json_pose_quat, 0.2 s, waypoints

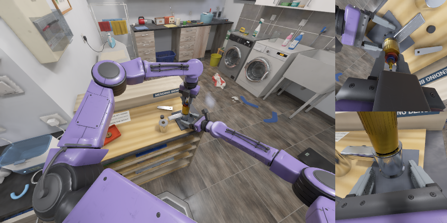R 579 116 41, 33 86 -39, 93 -35 0, 78. L 590 139 162, 0 0 -100, 8 100 0, 29. Base. Head 26 48. Camera 114 33 611, 61 29 -74, 44 -90 0
{"right": {"position": [0.579, 0.116, 0.041], "rotation": [0.314, -0.686, -0.474, -0.455], "gripper": 0.078}, "left": {"position": [0.590, 0.139, 0.162], "rotation": [0.001, 0.040, 0.999, 0.001], "gripper": 0.029}, "base": [0.000, 0.000, 0.000], "head": [0.452, 0.838]}

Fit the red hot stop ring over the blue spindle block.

{"right": {"position": [0.581, 0.116, 0.023], "rotation": [0.305, -0.693, -0.481, -0.442]}, "left": {"position": [0.594, 0.140, 0.159], "rotation": [-0.002, 0.041, 0.999, 0.000], "gripper": 0.021}}
